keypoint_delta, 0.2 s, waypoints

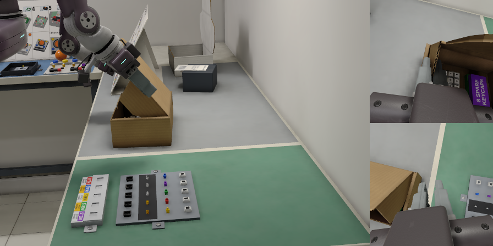R -103 334 1134, 58 78 22, 40 -4 -92, 15. L -151 380 1418, 86 51 2, 5 -4 -100, 6. Base. Camera 513, -1 35 94, 100 4 0

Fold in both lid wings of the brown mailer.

R530499494480505518491505524 L500501501500499504501499492 B500500499
